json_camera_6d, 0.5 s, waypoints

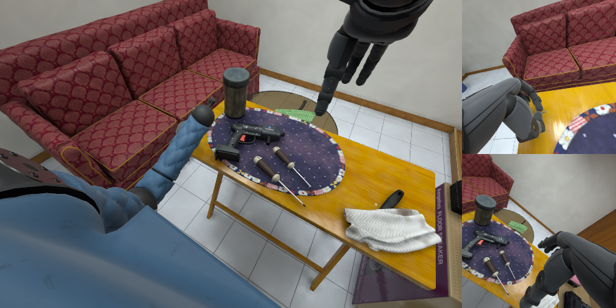R 171 -109 325, 0 64 77, 55 -64 53, 96, tips 17 -13 122, 29 106 124, 6 107 125, -18 107 121. L -148 -67 784, 17 37 91, 96 12 -23, 0, tips 17 -37 108, 24 -52 109, 6 -44 69, -13 -41 62. Camera 1336, 0 -64 -77
{"right": {"position": [0.171, -0.109, 0.325], "rotation": [-0.832, -0.426, 0.355, 0.555, -0.641, 0.531], "gripper": 0.096, "thumb": [0.017, -0.013, 0.122], "index": [0.029, 0.106, 0.124], "middle": [0.006, 0.107, 0.125], "ring": [-0.018, 0.107, 0.121]}, "left": {"position": [-0.148, -0.067, 0.784], "rotation": [0.199, -0.921, 0.335, 0.964, 0.123, -0.234], "gripper": 0.000, "thumb": [0.017, -0.037, 0.108], "index": [0.024, -0.052, 0.109], "middle": [0.006, -0.044, 0.069], "ring": [-0.013, -0.041, 0.062]}}

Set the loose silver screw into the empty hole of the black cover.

{"right": {"position": [0.171, -0.109, 0.326], "rotation": [-0.832, -0.427, 0.354, 0.555, -0.642, 0.530], "gripper": 0.096, "thumb": [0.017, -0.013, 0.122], "index": [0.029, 0.106, 0.124], "middle": [0.006, 0.107, 0.125], "ring": [-0.018, 0.107, 0.121]}, "left": {"position": [-0.132, -0.097, 0.741], "rotation": [0.720, -0.613, 0.324, 0.683, 0.542, -0.490], "gripper": 0.000, "thumb": [0.018, -0.039, 0.106], "index": [0.024, -0.049, 0.108], "middle": [0.006, -0.044, 0.069], "ring": [-0.013, -0.041, 0.062]}}
